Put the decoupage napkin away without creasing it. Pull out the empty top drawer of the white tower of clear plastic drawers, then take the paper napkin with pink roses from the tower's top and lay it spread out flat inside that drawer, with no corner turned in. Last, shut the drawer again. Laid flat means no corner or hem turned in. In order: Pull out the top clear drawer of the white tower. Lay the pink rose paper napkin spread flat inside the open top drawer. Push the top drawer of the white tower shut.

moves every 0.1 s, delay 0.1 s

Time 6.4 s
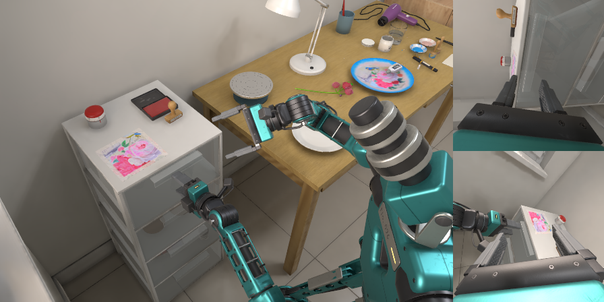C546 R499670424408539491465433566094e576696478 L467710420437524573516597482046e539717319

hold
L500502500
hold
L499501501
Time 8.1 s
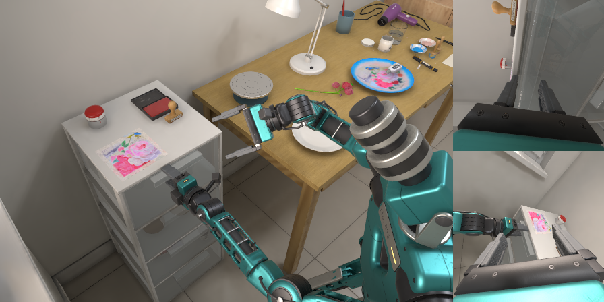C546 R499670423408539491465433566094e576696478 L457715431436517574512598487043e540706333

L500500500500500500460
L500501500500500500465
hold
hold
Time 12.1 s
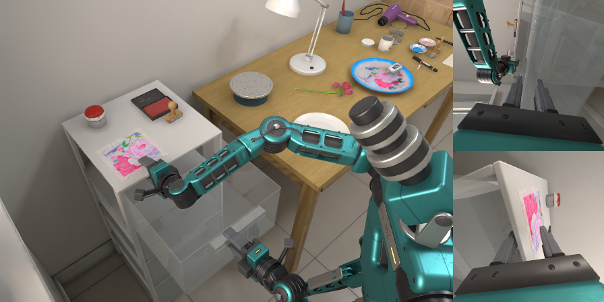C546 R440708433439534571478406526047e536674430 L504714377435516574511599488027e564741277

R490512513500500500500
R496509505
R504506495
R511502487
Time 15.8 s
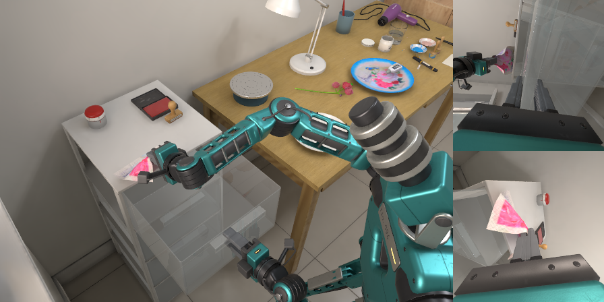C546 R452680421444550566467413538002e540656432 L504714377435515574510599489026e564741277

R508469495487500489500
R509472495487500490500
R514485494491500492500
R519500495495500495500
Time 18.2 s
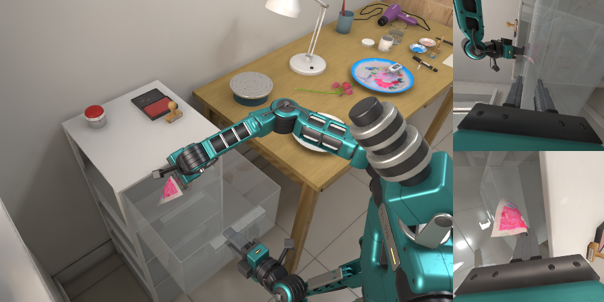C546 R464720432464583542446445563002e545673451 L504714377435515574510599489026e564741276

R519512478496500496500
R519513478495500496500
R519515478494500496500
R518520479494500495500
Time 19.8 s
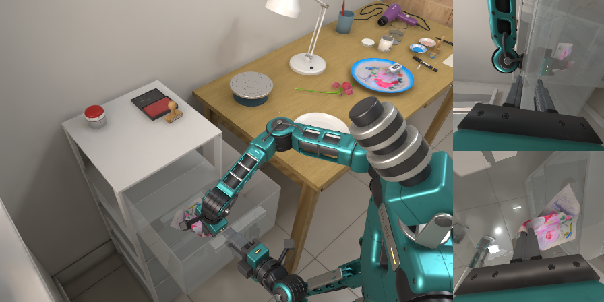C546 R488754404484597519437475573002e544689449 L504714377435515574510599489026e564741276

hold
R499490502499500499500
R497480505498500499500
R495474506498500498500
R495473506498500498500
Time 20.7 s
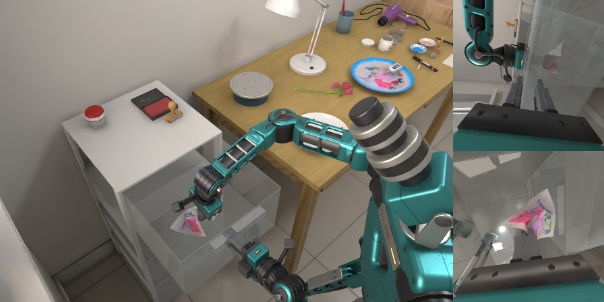C546 R484735408488598513436482575002e544680451 L504714377435515574510599489026e564741276

R494465503498500497500
R494464503498500498500
R494464502498500498500
R495463501498500498500
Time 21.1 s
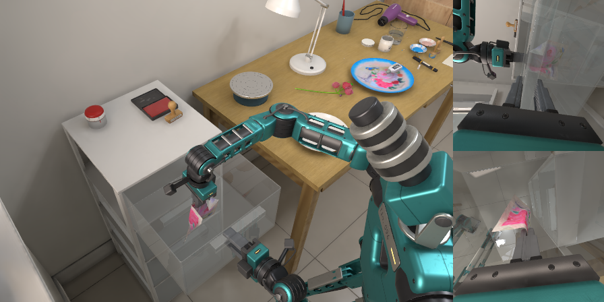C546 R481719409492599510435487575002e543673448 L504714377435515574510599489026e564741276

R495463499498500499500
R496463499
R496465498499500499500
R497468498e499479489
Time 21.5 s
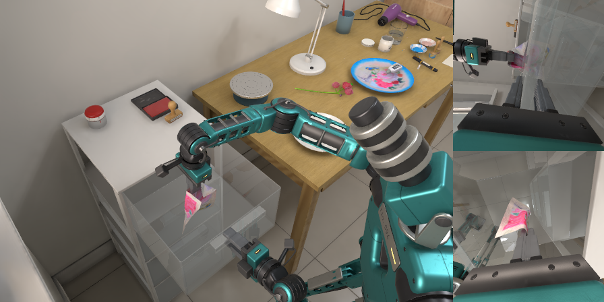C546 R479702409493599508435490575002e542665444 L504714377435515574510599489026e564741276

R498476498e501478491
R499483499e502483494
R499491499e500494496
R499497500499500500500e500498499
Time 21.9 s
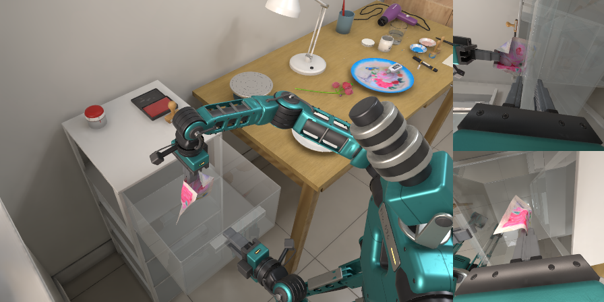C546 R478692408494600507435490575002e542659441 L504714377435515574510599489026e565741276

Re499502500
hold
hold
hold
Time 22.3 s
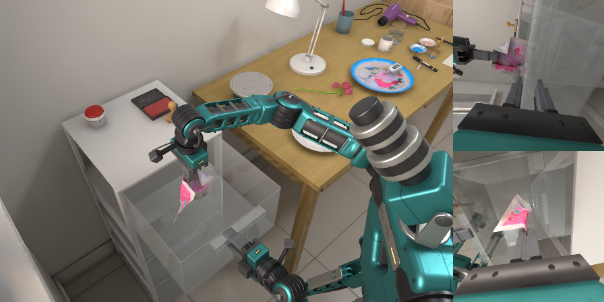C546 R478692408494600507435491575002e542659441 L504714377435515574510599489026e565741276

hold
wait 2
R501500500500503500500 L500501501498501498514
R501499500499507500500 L502501499498501498515
R500498500499509500500 L509498492
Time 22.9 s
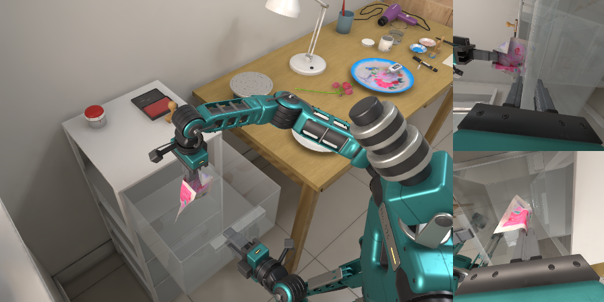C546 R478692408494600507438491578002e542659441 L504714377435515574510599489027e565741276

R500498499499511500500 L514490483
R500498498499514500500 L511472485500500498500
R500498499499516500500 L504459493501500496500
R500498499498517501500 L497466499505501492500
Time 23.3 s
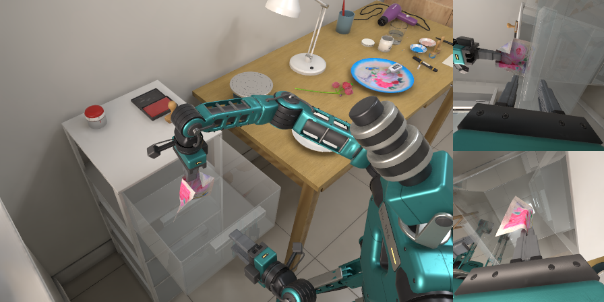C546 R478691408495600506454492588002e542658440 L509706372436518575513598488041e561737274

R500497498498517501500 L492482500508501487500e484490505
R500497498499517501500 L490492501510501484500
R500497498499518500500 L490496502510502484500
R500497499499518500500e502495498 L490498502510502484500
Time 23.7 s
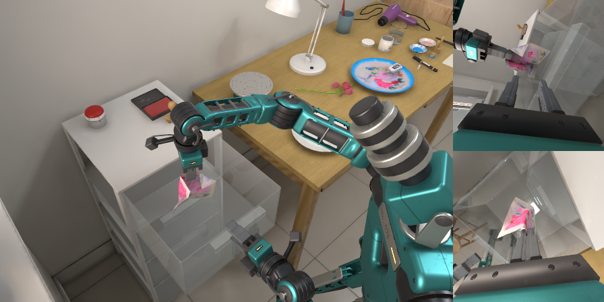C546 R479690407495600505479494597002e542658439 L505698372441521578533594500041e556735276

R500498499499518501500e502491499 L490498501510501484500
R500498499498518501500 L491498501510501484500
R500497499498518500500 L491498501510501485500
R500497499499518500500 L490497501510501485500
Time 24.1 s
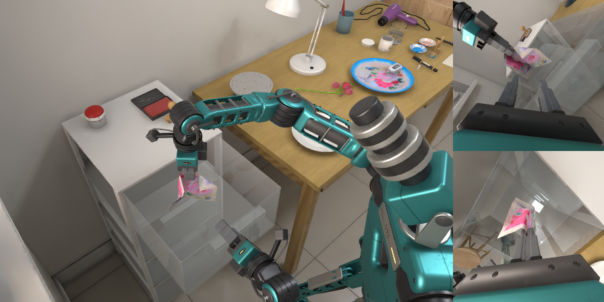C546 R478689406496600504507496600002e542655438 L501697372448522583555582512041e555735279

R501497498499518500500 L490497501509501484500
R501498499499518500500 L490498501508501483500
R500498499499518500500 L490498502508500483500
R500497498499518500500 L491498502507500483500
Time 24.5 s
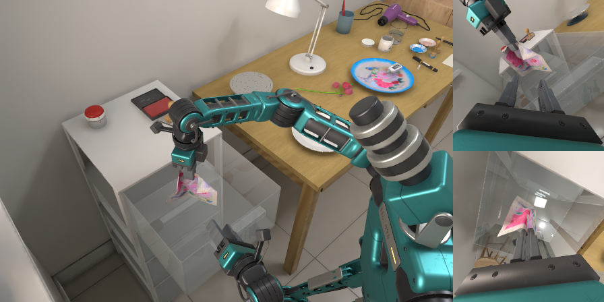C546 R479688406497600504534498594002e542655437 L497696373456523587575563522041e553734283

R500497498499518500500 L491498501506501483500
R500497498499518500500 L491498501506501483500
R500497499499518500500 L490498501506500483500
R500497499499518500500 L491497501507500482500
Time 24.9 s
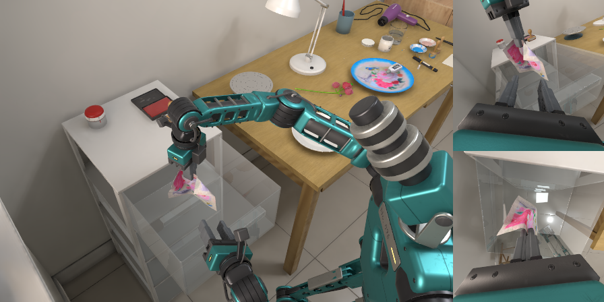C546 R479687405498600503559499581002e542654436 L493695374463525589589538526041e549733287

R500497499499518500500 L491498501507501482500
R500497498499518500500 L491498501506501483500
R500498499499517500500 L492498501505500485500
R501498499499517499500 L493498500504500488500
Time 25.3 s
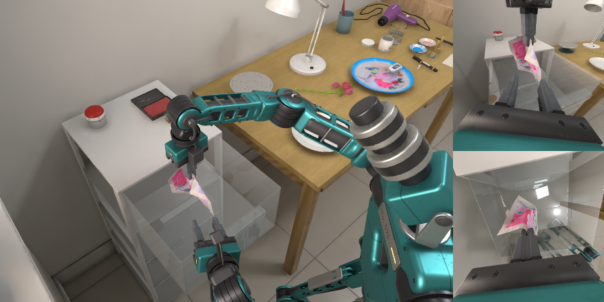C546 R479685404498600501579500562002e542653435 L489694374471525592596511527041e547731291

R501498499500517499500 L495499500503500492500
R500498498500516500500 L498499500502500496500
R500498499499513500500
R500498499499511500500
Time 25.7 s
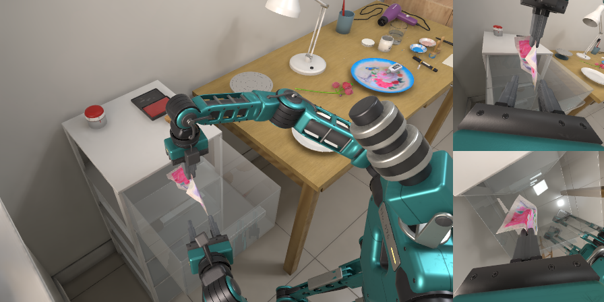C546 R479684404499600501592500540002e542653435 L487694374474524593596499527041e546730292

R500498499500509500500
R500499499500507500500
R500499500500505500500
hold
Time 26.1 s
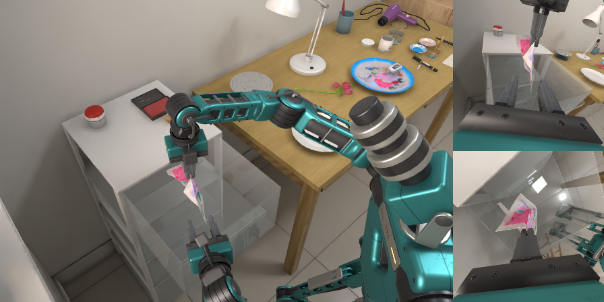C546 R479684403500600500596500528002e542652434 L487694374473524593596499528041e546730292

R500500500
hold
hold
hold
hold
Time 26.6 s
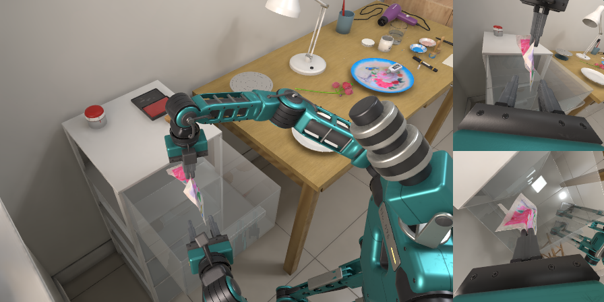C546 R479684403500600501596500528002e542652434 L487694374473524593596500528041e546730292

hold
hold
L499504509
L498507518500500500497
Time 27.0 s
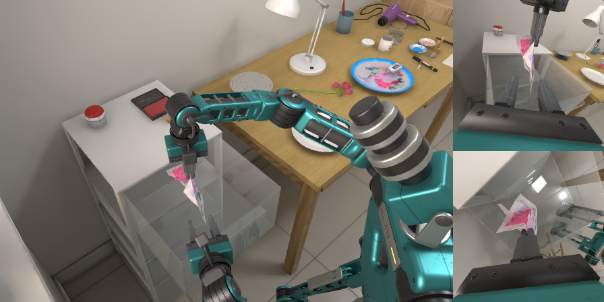C546 R479684403500600501596500528002e542652434 L487694376473524593596500528041e546730293

L497508522
L497506521
L496506521
L495506520
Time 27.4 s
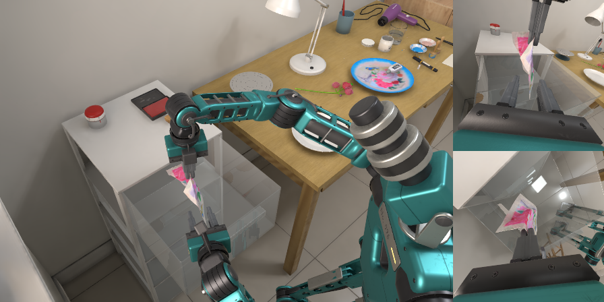C546 R479684403500600501596500528002e542652434 L485697385474524593596500527038e546730299

L494506520
L494505519
L495504517
L496504515500500500497
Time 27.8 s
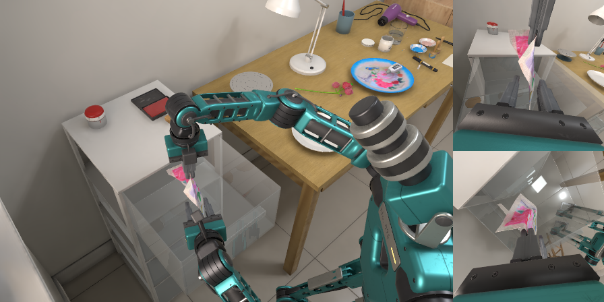C546 R479684403500600501596500528002e542652434 L483700394474524593596500527038e545729305

L498502509
Le498498498
hold
L499500499500500500475
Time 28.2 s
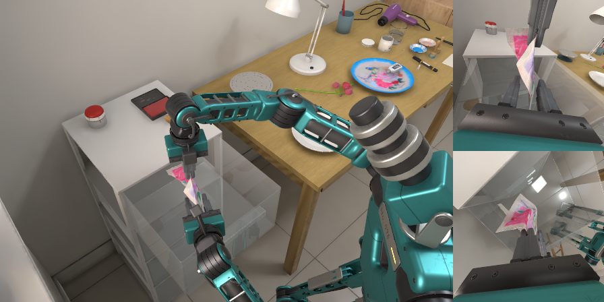C546 R479684403500600501596500528002e542652434 L482700396473524593596500527035e544728305

hold
L500500500
hold
L500499500
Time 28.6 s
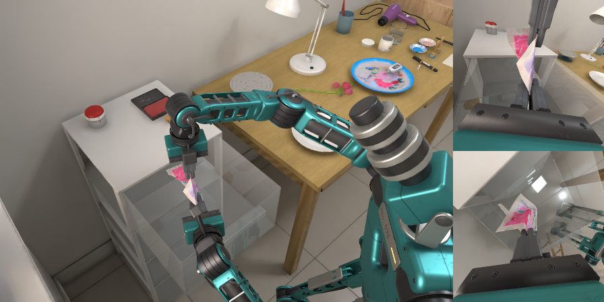C546 R479684403500600500596500528002e542652434 L482700396474524593596500527010e544728305

L500494500
L499489499
L499487499
L500488499
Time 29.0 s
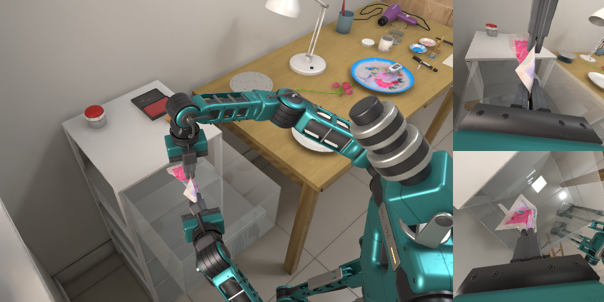C546 R479684403500600501596500528002e542652434 L482696396474524593596500527010e542726306

L500488499
L499487499
L499487499
L500488498
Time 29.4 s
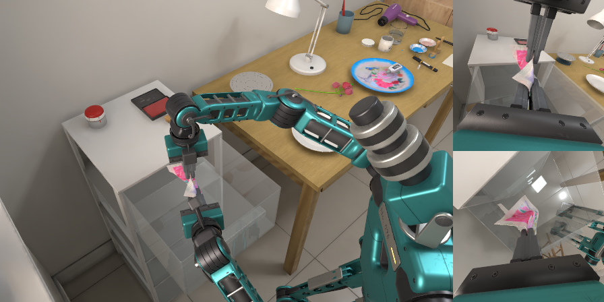C546 R479684403500600501596500528002e542652434 L482691395474524593596500527010e540723306

L500488496
L500488495
L501488495
L501490496
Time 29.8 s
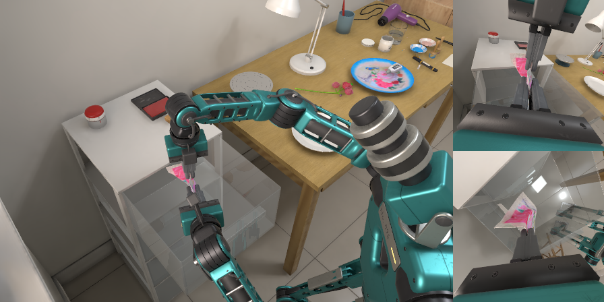C546 R479684403500600500596500528002e542652434 L482685394474524593596500527010e539720306

L500494498
hold
hold
hold
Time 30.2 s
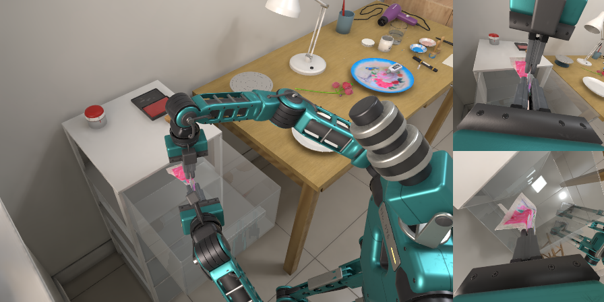C546 R479684403500600501596500528002e542652434 L482684393474524593596500527010e538720306

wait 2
R500500500500501500500
R500500500500504500500
R500500500500506500500 L499500500
R500500500500509500500 L498500500
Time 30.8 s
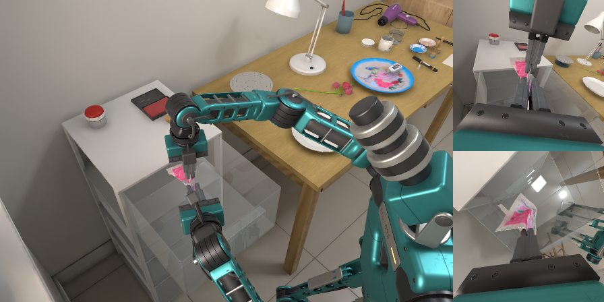C546 R479684403500600501597500523002e542652434 L482684393474524593596500527010e538720306

R500500500500512500500 L498499499500499500500
R500500500500515500500 L498500500500498500500
R500500500500517500500 L497501500500498500500
R500500500500518500500 L497501500500498500500
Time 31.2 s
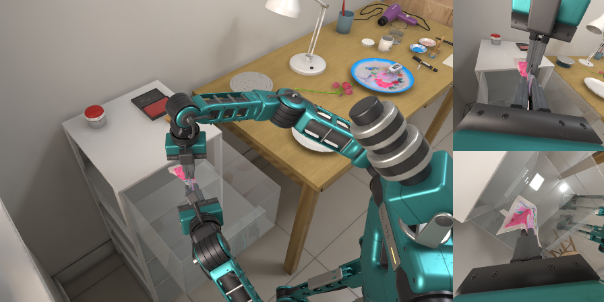C546 R479684404500600501600500501002e542652434 L481684393472524593596500529010e538720306

R500500500499518500500 L498501500500498500500
R500499500499518500500 L498501501500498500500
R500500500500517500500 L498500501500498500500
R500500500500515500500 L499501500500498500500
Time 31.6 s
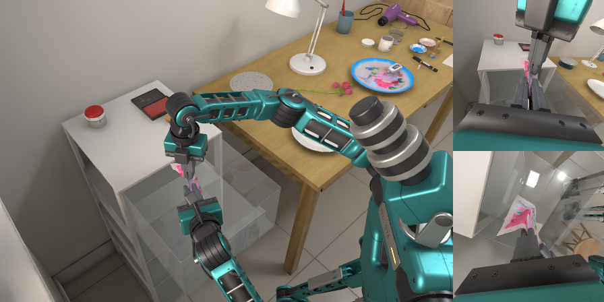C546 R479684404500600500596500474002e542652434 L480684393469524592595499532010e538720306

R500500500500514500500 L499501500500498500500
R500500500500515500500 L499501501500498500500
R500500500500515500500 L499501501500498500500
R500500500500513500500 L499501500500498500500
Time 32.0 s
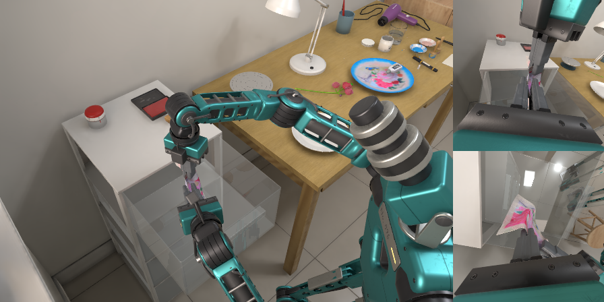C546 R479684403500600500588500452002e542652434 L479685393466524591594500535010e539721306

R500500500500511500500 L500501500500498500500
R500500500500508500500 L501501499
R500500500500505500500 L502501498500499500500
R500500500500503500500 L503500496
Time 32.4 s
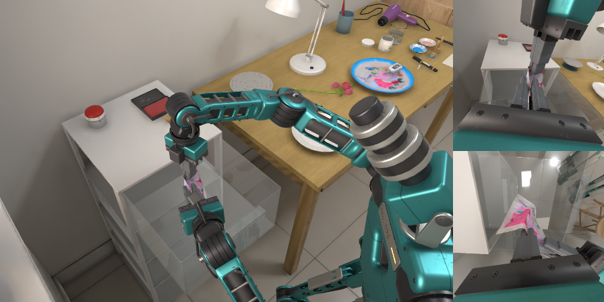C546 R479684403500600500581500442002e542652434 L480685393464524590593500537010e539721306

L505499494
L505498490
L505498488
L505498486
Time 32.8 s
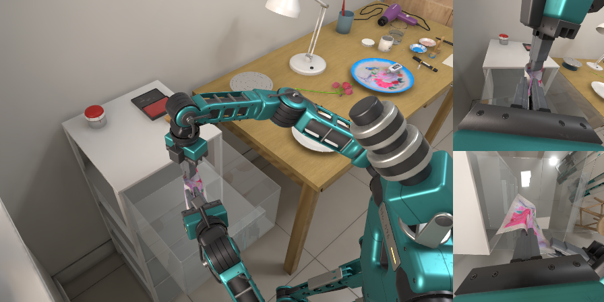C546 R479684403500600500581500441002e542652434 L482684389464524590593500538010e540723303

L505498485
L506497485
L506497485500500500503
L506497485
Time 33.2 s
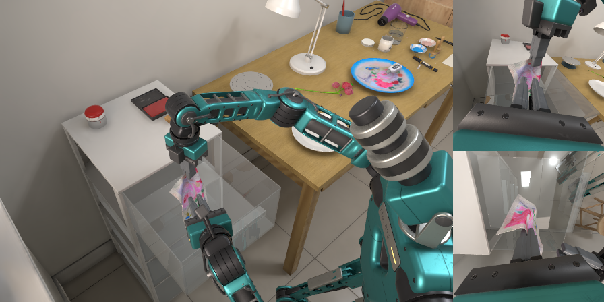C546 R479684403500600500581500441002e542652434 L484683382463524590593500538010e541724299

L505496485500500500510
L506495485
L506495484500501500510
L506495483
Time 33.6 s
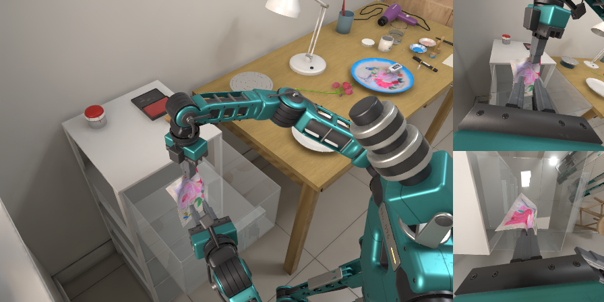C546 R479684403500600500581500441002e542652434 L487681375464524590593500537029e542725295

L506495485
L504497491
hold
hold
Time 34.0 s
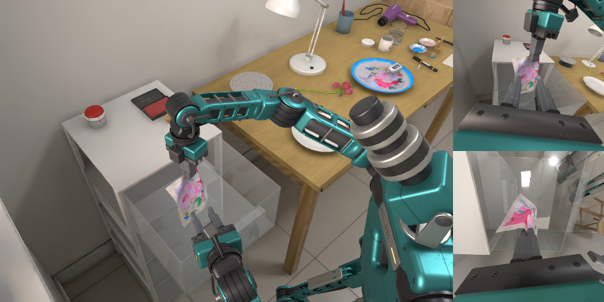C546 R479684403500600500581500441002e542652434 L489680371464524590593500537030e542725292

hold
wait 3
R500500500500498500500
R500500500500496500500
R500500500500492500500
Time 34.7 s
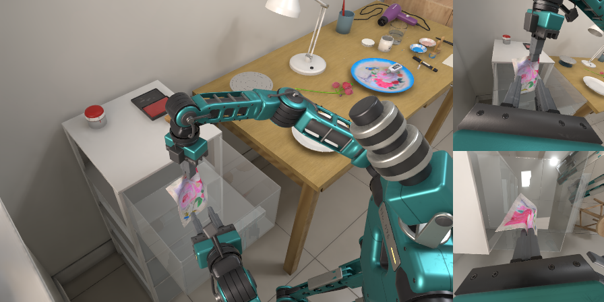C546 R479684403500600500582500443002e542652434 L489680371464524590593500537030e542725292

R500500500500488500500
R500500500500484500500
R500500500500480500500 L500500500500500500503
R500500500500475500500
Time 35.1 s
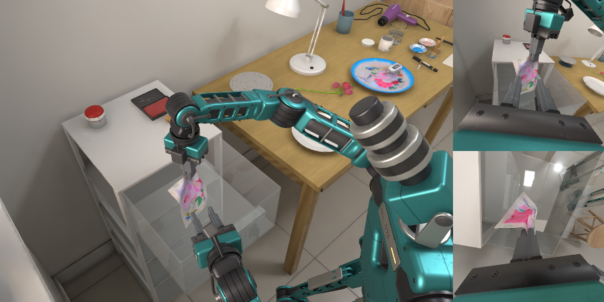C546 R479684403500600500594500465002e542652434 L489680371464524590593500537032e542725292

R500500500500472500500
R500500500501471500500
R500500500501470500500
R500500500500469500500
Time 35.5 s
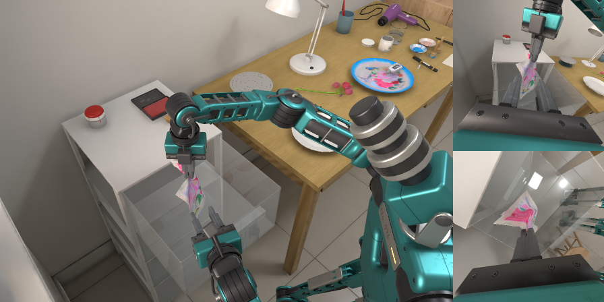C546 R479684403500600501600500509002e542652434 L489680371464524590593500537033e542725292

R500500500500469500500 L500500500500500500504
R500500500500469500500 L499500500
R500500500500469500500 L498501500500500500505
R500500500500469500500 L497501501500501500500
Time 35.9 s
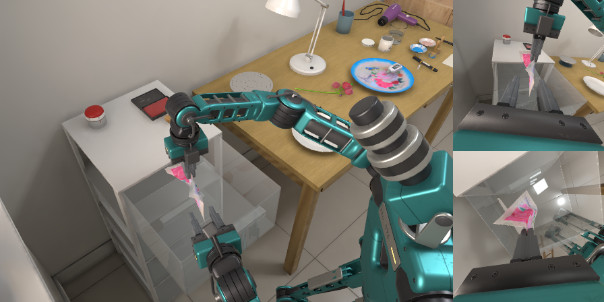C546 R479684403500600500584500554002e542653434 L488680371464524590593500537038e542725292

R500500500500470500500 L496501502
R500500500500470500500 L494501503500502500500
R500500500500469500500 L493502504500502500503
R500501500500469500500 L493502504500502500500
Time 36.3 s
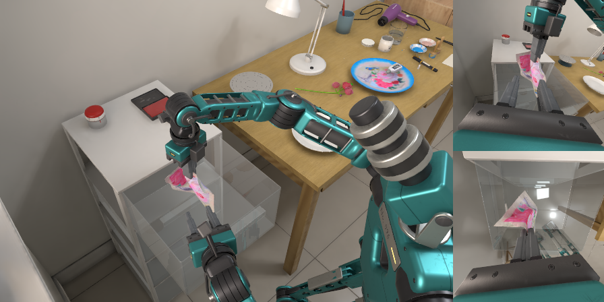C546 R479684403499600500551500586002e541653434 L486681372466524591594500535041e541724293

R500500500500469500500 L493503504500502500500
R500500500500470500500 L493503504500502500500
R500500500500471500500 L493502503500503500500
R500500500500474500500 L493502503500503500500
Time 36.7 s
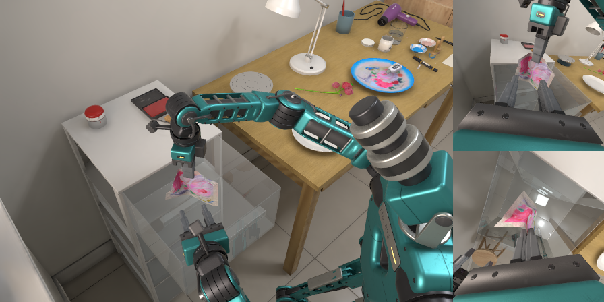C546 R479684403500600500507500600002e541654434 L483682374470524592595499531041e540723295

R500500500500477500500 L493502503500502500503
R500500500500482500500 L494502503
R500500500500486500500 L495502503500501500500
R500500500500490500500 L497501502
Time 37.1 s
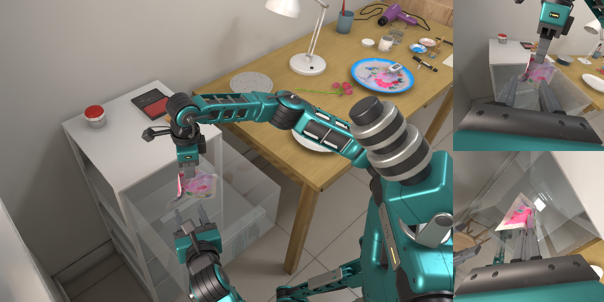C546 R479684403499600500478500598002e541654434 L480683375473524593596499528044e539722296

R500500500500494500500 L498500501500501500500
L499500500
hold
hold
